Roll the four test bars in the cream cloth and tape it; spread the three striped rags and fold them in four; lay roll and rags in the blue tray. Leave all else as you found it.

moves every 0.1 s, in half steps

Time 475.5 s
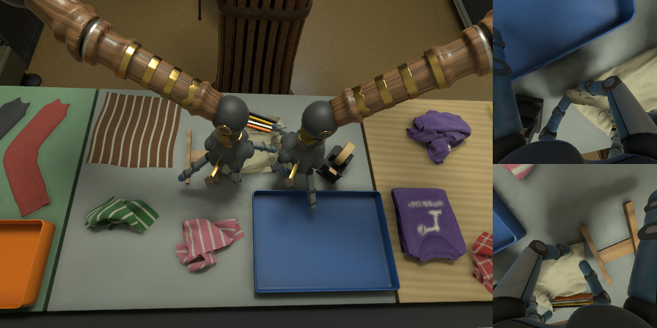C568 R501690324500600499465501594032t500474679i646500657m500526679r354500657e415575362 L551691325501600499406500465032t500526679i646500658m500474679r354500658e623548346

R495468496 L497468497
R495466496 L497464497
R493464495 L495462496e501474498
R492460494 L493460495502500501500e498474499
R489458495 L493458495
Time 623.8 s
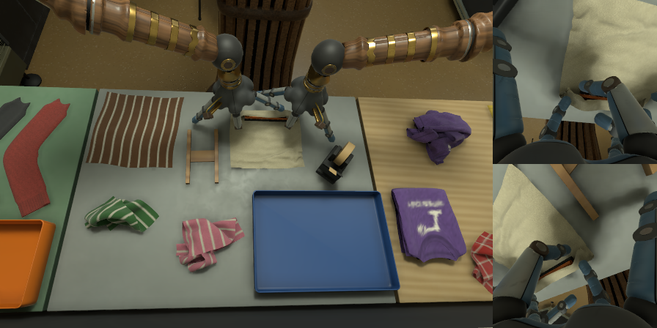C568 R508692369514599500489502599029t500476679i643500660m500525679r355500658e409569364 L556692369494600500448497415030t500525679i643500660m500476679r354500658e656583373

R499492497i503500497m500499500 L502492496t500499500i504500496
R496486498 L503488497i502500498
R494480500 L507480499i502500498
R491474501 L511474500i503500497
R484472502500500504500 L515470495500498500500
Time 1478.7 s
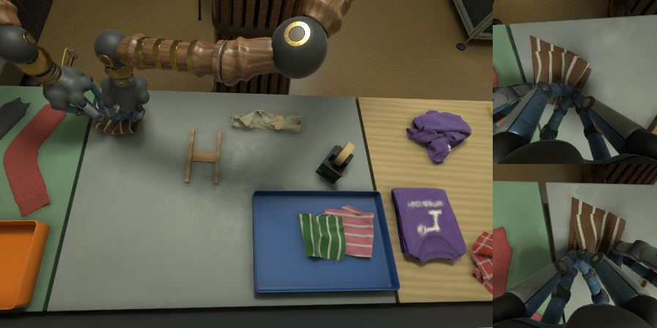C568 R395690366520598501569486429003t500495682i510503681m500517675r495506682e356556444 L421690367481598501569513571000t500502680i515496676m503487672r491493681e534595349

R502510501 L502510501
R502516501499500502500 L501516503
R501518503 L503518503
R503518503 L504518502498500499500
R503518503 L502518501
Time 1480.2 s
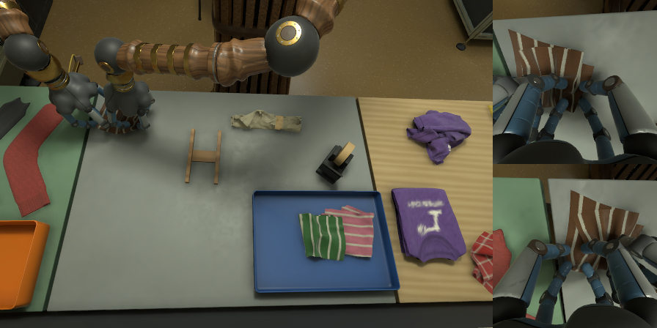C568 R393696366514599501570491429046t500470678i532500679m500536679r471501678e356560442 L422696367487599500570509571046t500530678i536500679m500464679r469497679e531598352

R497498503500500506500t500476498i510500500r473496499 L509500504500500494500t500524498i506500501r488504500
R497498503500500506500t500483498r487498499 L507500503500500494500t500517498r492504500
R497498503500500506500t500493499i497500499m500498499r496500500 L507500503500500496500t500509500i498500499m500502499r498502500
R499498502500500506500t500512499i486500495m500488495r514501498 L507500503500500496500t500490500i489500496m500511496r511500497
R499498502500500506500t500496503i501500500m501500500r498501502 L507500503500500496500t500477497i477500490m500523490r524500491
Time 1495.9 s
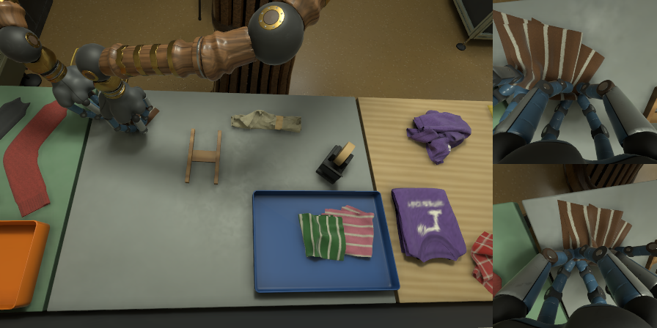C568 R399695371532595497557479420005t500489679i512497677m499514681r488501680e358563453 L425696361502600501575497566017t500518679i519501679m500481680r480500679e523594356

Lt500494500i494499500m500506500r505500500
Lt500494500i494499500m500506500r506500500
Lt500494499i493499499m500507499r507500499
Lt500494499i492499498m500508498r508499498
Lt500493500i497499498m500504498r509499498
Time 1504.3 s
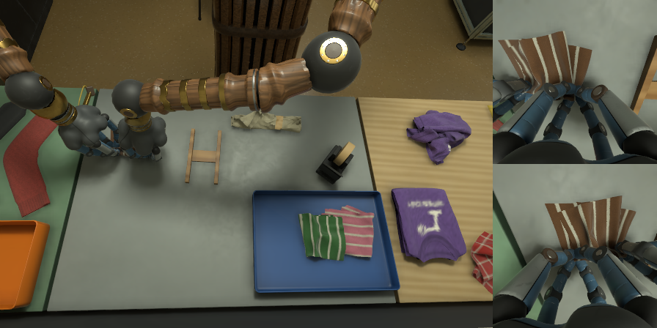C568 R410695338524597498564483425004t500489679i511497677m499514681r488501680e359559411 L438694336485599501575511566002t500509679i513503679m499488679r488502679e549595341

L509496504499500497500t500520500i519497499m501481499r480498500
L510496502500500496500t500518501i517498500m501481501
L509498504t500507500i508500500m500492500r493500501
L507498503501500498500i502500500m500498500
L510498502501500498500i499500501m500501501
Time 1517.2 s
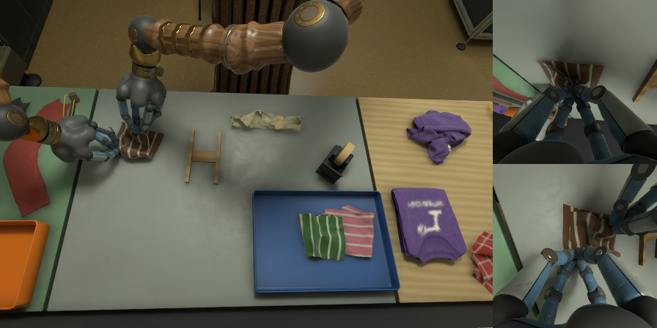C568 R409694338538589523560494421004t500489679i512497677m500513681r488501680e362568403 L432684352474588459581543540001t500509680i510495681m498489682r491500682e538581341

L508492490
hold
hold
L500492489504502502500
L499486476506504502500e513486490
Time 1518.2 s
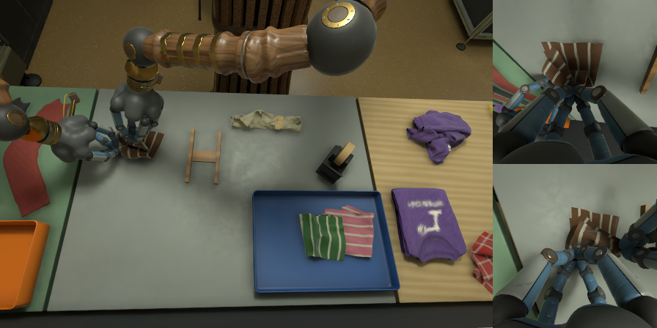C568 R409694338538589523560494421004t500489679i512497677m500513681r488501680e362567403 L432680342471590468583540539001t500509680i510495681m498489682r491500682e546577336

L504504512498502499500
L502514527494500500500e478506510
L500518530494498500500
L502518531494498500500
L504520528494498498500
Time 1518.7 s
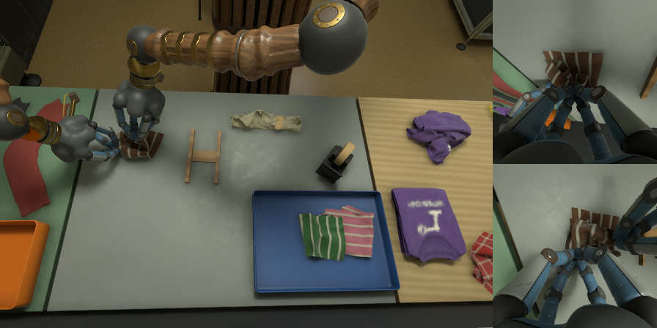C568 R409694338538589523560494421004t500489679i512497677m500513681r488501680e362568403 L432683346471590466583541538001t500509680i510495681m498489682r491500682e542579338

L503524525494498498500
L503526525494498498500
L503528523494500498500
L502528520494500498500e478514517
L503526519
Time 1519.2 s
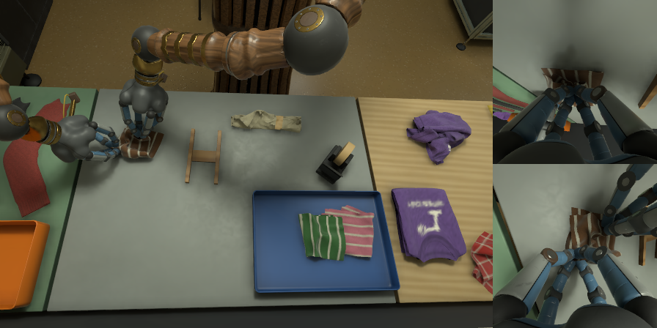C568 R409694338538590523560494421004t500489679i512497677m500513681r488501680e362568403 L432691352474588461584541537001t500509680i510495681m498489682r491500682e537584342

L504518512498498499500
L503510508
hold
hold
hold
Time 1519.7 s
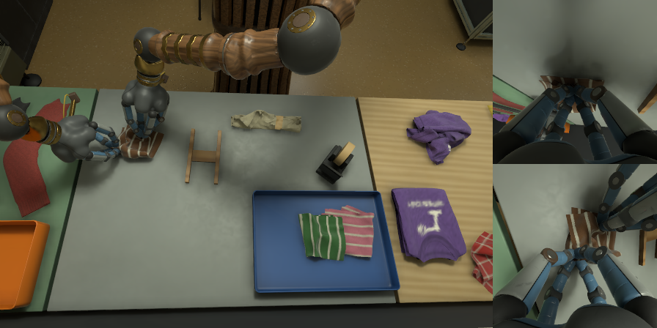C568 R409694338538590523560494421004t500489679i512497677m500513681r488501680e362568403 L432694353475588461583541537001t500509680i510495681m498489682r491500682e536586344

L502500505499498497500
L503502508498496495500
L504504510498494495500
L505504509498494495500
hold
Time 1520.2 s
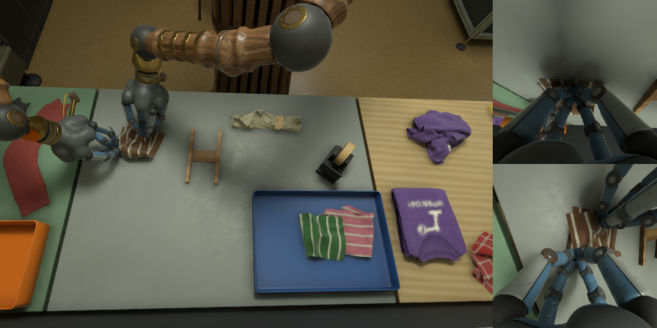C568 R409694338538589523560494421004t500489679i512497677m500513681r488501680e362568403 L433695355480589458584538540001t500509680i510495681m498489682r491500682e533587346

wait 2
L501498503
L501498503t500474482i461504471m502538471r540500470
L504498502t500486489i474504481m502526479r524500483
L505498498t500507498i501504494m502500492r499500493
L506498496499500497500t500520499i520504498m502481499r480500498
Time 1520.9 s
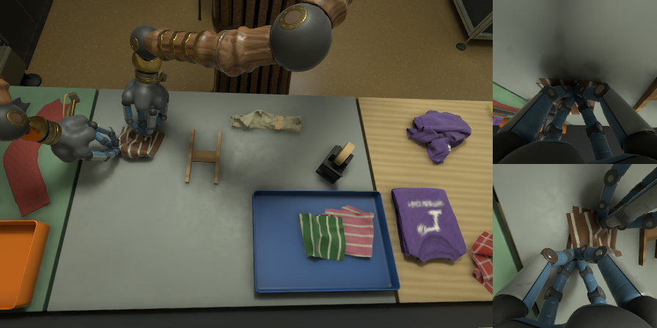C568 R409694338538589523560494421004t500489679i512497677m500513681r488501680e362568403 L433695355480589458584538540004t500511678i511496680m498488679r491501681e533587346

L506496496t500521501i524504501m502478502r477499499
L506496496t500519501i523503501m501482502r479499501
L506496496500498500500t500508500i510501500
L505498498t500505501i502500500
L505498498t500503501
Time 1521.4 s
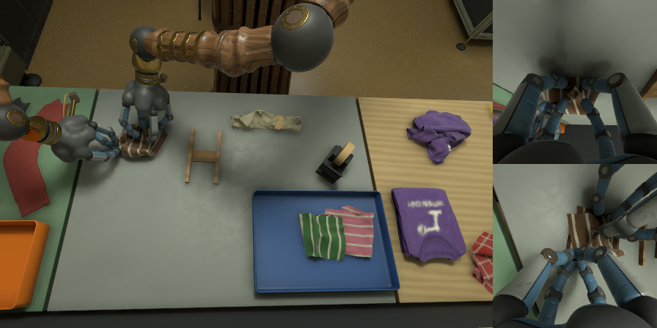C568 R409694338538590523560494421004t500489679i512497677m500513681r488501680e362568403 L434694353481589458584537541045t500533678i534500679m500468679r467500679e533586345

L506498496499500497500
L506498496i499500500
L505498498t500502501e496494500
L505496498
L506496496
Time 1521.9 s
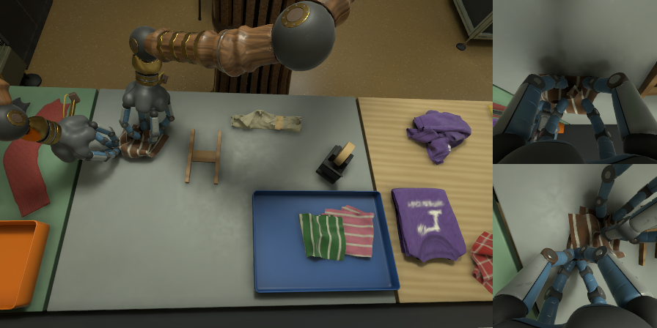C568 R409694338538589523560494421004t500489679i512497677m500513681r488501680e362568403 L435694352483589458584536540047t500534679i533500679m500467679r467500679e533585345

L506494496501498498500t500501501
L506486496505496498500t500500501
L509476495511496500500t500499500
L512468492516496502500t500498499
L513468490519494501500
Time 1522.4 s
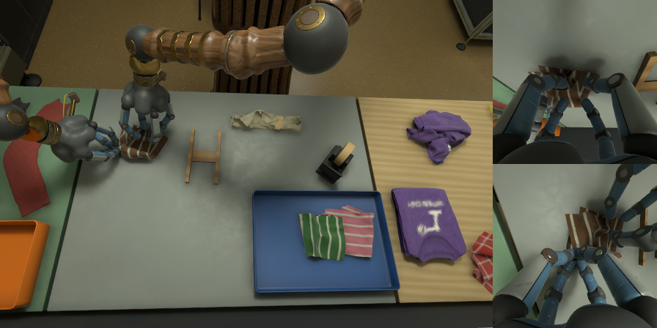C568 R409694338538589523560494421004t500489679i512497677m500513681r488501680e362568403 L437689350484592465583532546047t500534679i533500679m500467679r467500679e538583341

L514474486525496497500e527488483
L518480484528498494500e528490484
L519482480530496495500e532498485
L523484477529496497500e534504486
L522484474527498498500
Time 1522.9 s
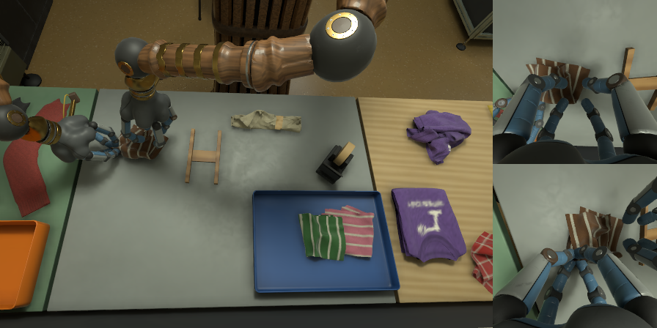C568 R409694338538589523560494421004t500489679i512497677m500513681r488501680e362568403 L442684345488599490582516555046t500533679i533500679m500467679r467500679e547581336

L521486476523498497500
L518492482516498498500
L514494488512500498500
L510496496
hold
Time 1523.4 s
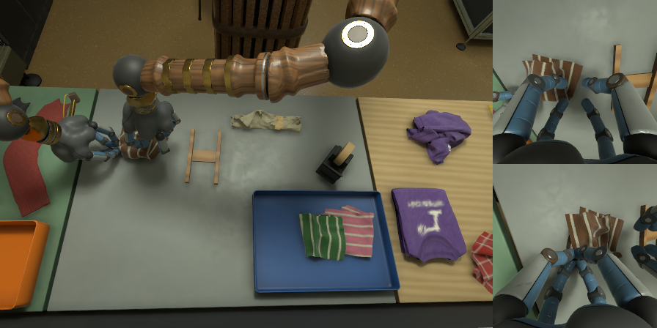C568 R409694338538590523560494421004t500489679i512497677m500513681r488501680e362568403 L446682342490599502582507557046t500533679i533500679m500467679r467500679e553582335

hold
hold
R499496502499500502500t500521485i474503480m500465474r532499476 L509496499496500498500
R497494501498500506500t500502495i492503491m500485487r512499488e501490492 L516492498494502498500
R497494503496498505500t500487499i513503500m500510496r488499497e500488494 L524488499493506497500
R497494503496498505500t500482501i521504502m500520499r480499500 L530486502489508495500
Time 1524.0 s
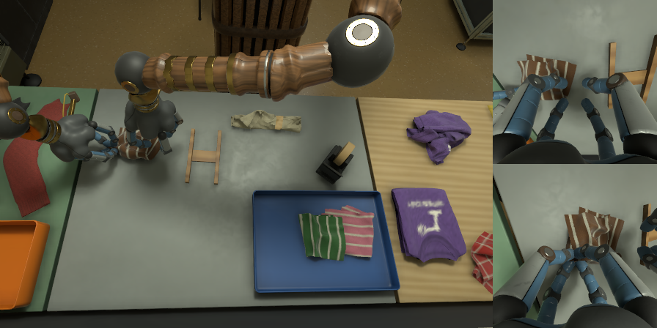C568 R408694338536591521561494421008t500486677i514496675m499514677r487501676e362565403 L449681341491600498583508555046t500533679i533500679m500467679r467500679e554580334

R497494503498498506500t500483501i522504504m501523501r477499503 L532486500487506495500
R495494502497498507500t500488501i514501503m501515502r486499503 L533486499487506495500e503476493
R495494502495500507500t500495500i504500501m500505501r495500501 L533488499488508493500
R495494502496500505500m500500501 L532488500489508495500
R497494503498498506500r501500500 L533490505490508498500
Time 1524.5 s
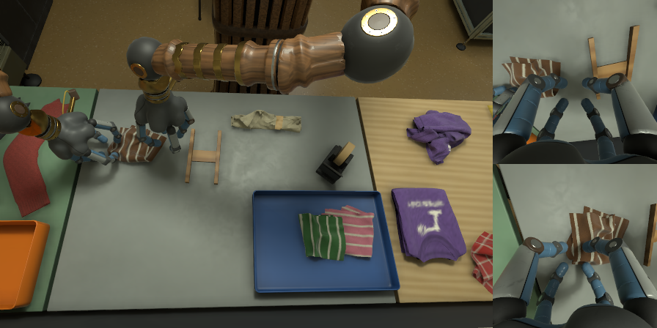C568 R407693338531593519562495422047t500467679i534500679m500534679r467500679e361562403 L457678340495599487587510548046t500533679i533500679m500467679r467500679e558574331

R497494501496498505500i499500500m500499500 L536492506491510501500
R499486502492498508500 L538490507490510502500e524484490
R502474505490498509500 L539490510490510502500
R502466505486496512500 L537492511492510503500
R503466508484496513500 L535494510493510501500
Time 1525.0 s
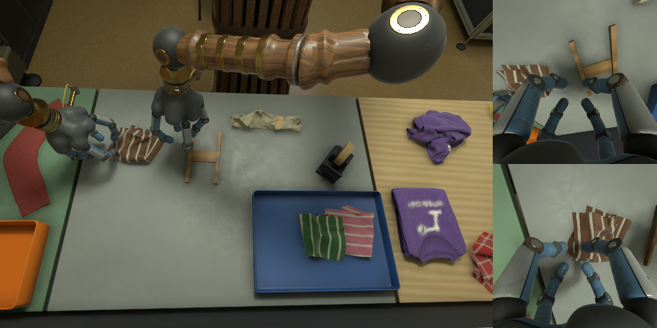C568 R406688338523596512564494424046t500467679i533500679m500533679r467500679e360554405 L467676341491597479591516538046t500533679i533500679m500467679r467500679e566571328

R505470509484494513500e492474525 L529496508493508501500
R509476510484494513500e491496533 L521496507496506500500
R518486514480498511500 L511496505
R532492518476500510500 L505498504500500500500
R550494525476500510500
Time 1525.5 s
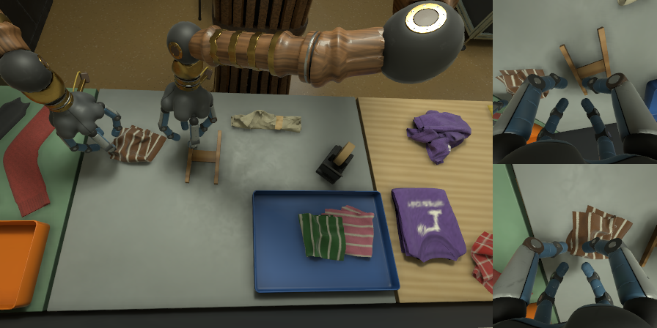C568 R409683340512599495568488427046t500467679i533500679m500533679r468500679e358550414 L471675342490597476592518534046t500533679i533500679m500467679r467500679e570569328

R568494530478498510500
R578496532479498509500
R576498531479500509500
R565498527476500510500
R551498523475500509500
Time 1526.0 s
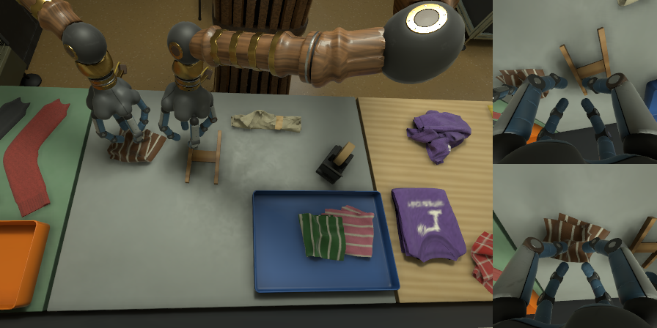C568 R427683347503597475570480431046t500467679i533500679m500533679r468500679e357563424 L471675342490597476592518534046t500533679i533500679m500467679r467500679e570569328

R535504519478500506500e504554536
R526510515482500501500e504536526
R519516512485500500500
R515520511485500500500 L502500501
R511520509485500500500
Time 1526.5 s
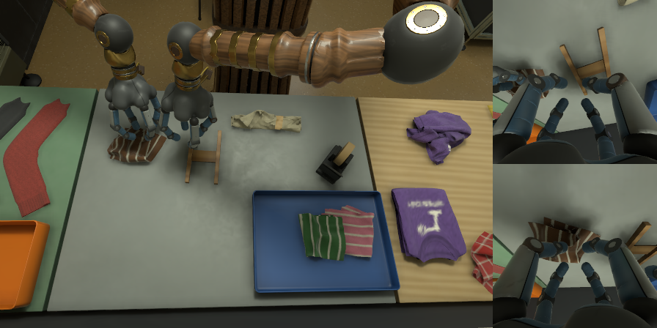C568 R434686350501591459570470435046t500467679i533500679m500533679r468500679e359576436 L471675342490597476592518534046t500533679i533500679m500467679r467500679e570570327

R510516508489500500500
R506508507494500500500
hold
hold
hold
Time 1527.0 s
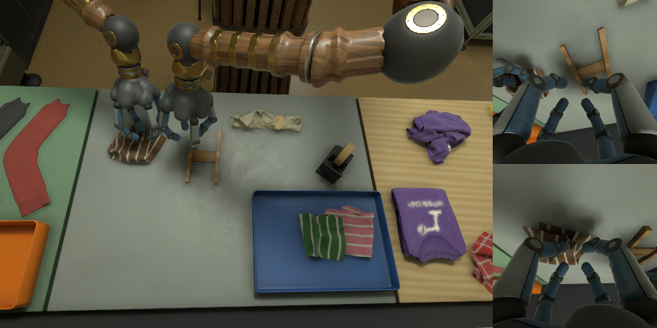C568 R435688350501589454570467437046t500467679i533500679m500533679r468500679e360582441 L471676342490597476592518534046t500533679i533500679m500467679r467500679e570570328

R502506501
R502512501
R499516502
R499516502
R502514501
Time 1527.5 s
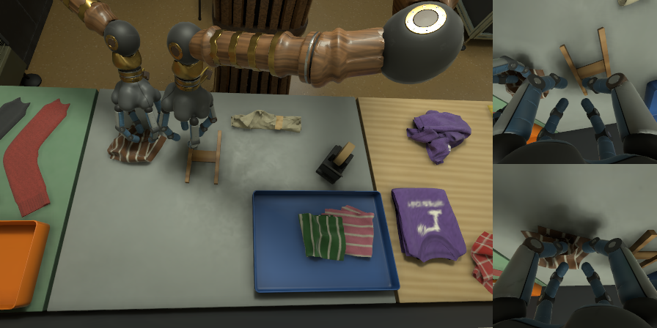C568 R434692350501589454570467437046t500467679i533500679m500533679r468500679e361584441 L471675342490597476592518534046t500533679i533500679m500467679r467500679e570570328

R504514502
hold
hold
hold
hold
Rt500504501i495500500m500494500r505500500
